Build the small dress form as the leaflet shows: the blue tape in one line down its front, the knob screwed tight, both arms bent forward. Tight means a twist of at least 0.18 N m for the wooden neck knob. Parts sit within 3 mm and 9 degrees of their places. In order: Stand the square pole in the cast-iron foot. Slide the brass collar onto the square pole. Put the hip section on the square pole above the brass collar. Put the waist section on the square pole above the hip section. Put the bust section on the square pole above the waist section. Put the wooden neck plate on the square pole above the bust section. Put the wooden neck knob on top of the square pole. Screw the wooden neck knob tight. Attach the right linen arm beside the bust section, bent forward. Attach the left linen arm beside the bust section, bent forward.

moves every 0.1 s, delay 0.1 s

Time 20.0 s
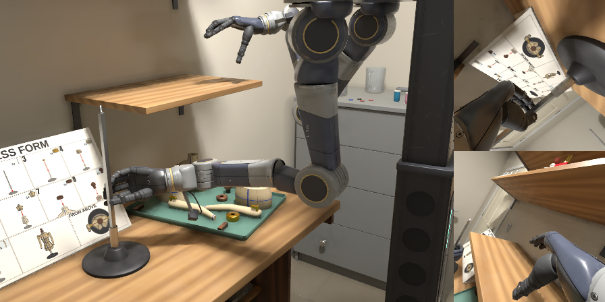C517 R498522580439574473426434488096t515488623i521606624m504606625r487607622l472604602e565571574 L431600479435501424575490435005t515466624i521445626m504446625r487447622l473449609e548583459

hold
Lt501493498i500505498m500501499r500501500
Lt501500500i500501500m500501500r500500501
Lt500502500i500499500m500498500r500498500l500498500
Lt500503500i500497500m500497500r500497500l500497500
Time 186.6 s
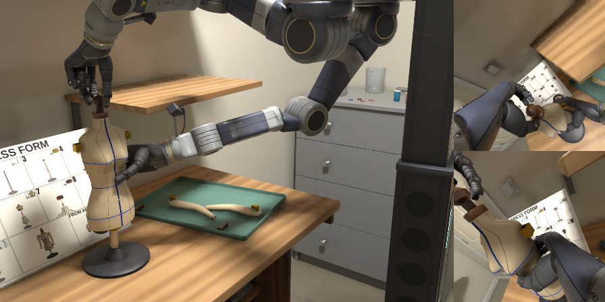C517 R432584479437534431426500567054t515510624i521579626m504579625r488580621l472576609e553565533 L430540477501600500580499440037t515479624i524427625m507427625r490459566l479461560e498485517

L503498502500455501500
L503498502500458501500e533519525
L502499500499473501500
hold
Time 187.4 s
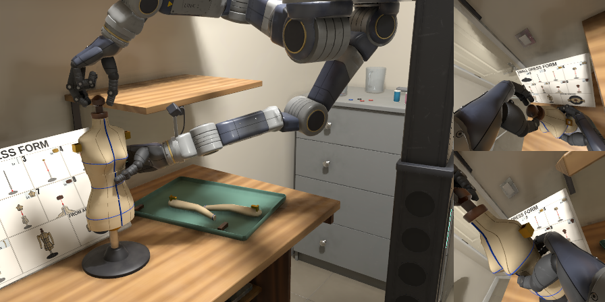C517 R432584479437534431426500567054t515510624i521579626m504579625r488580621l472576609e553565533 L430540477500600500600500494032t515476624i524430625m507429625r490459566l479461560e510491527

L503499501t500495500i500505500m500504500
Li500505500m500504500
Lt499500500m500504500
Li500505500m500504500
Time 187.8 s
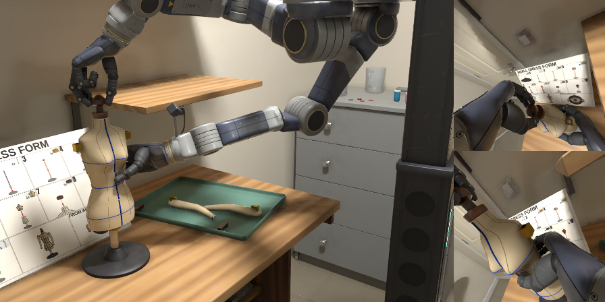C517 R432584479437534431426500567054t515510624i521579626m504579625r488580621l472576609e553565533 L431540478500600500600500494024t515473625i524435625m506434625r490459566l479461560e511492527

Li499500500m500504501
Lm500504501
Lm500505500
Lt501491498i500505499m500503498
Lt502482495i499510497m499506496r500500497l500500498
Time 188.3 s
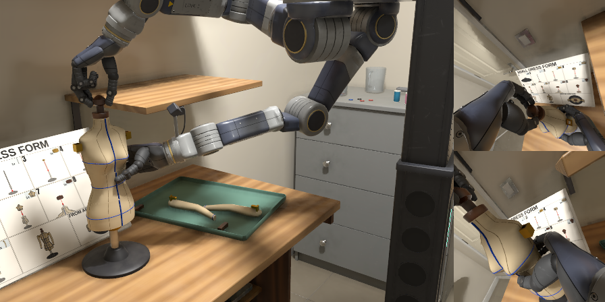C517 R432584479437534431426500567054t515510624i521579626m504579625r488580621l472576609e553565533 L430540478500600500600500494024t515475625i523435625m507438626r490459566l479461560e511492527

Lt502480494i499510497m499507496
Lt502479494i498511497m499509496l501500497
Rt502531494m500492498r500497500l501498500 Lt502476492i498512496m500510495r500500497l501499497
Lt502475491i498513496m500511495
Lr500500497l500500498
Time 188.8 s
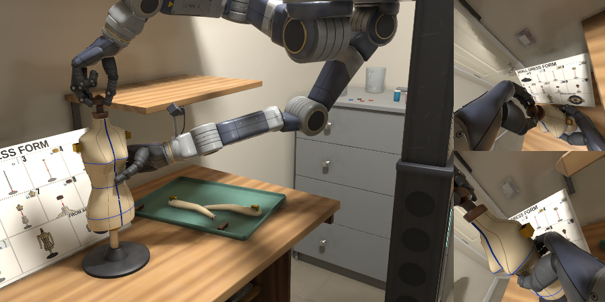C517 R432584479437534431426500567054t515510624i521579626m504579625r488580621l473576609e553565533 L430540478500600500600500494020t515472624i524437625m506438625r490459562l479461556e511492527

Lr500500497l500500498
Ll500500498
Li498514495r500499497l500499498
L502499501500502500500
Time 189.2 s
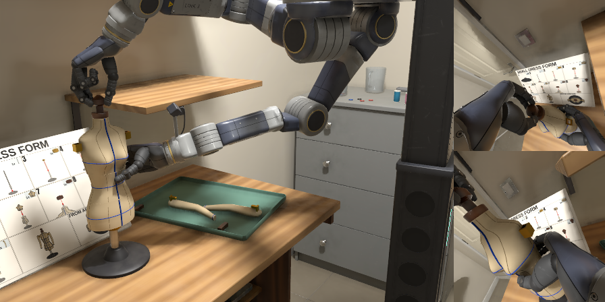C517 R432584479437534431426500567054t515510624i521579626m504579625r488580622l473576609e553565533 L430540478500600500600500494019t515472624i524437625m506438625r491459559l479460554e511492527

L502499501500513500500
L502499500500524500500r499499498l500499499e481486486
L502499499500529500500t501472490i497516495m499512495
L502499500500531500500t499469487i497518493m499512494l500499499
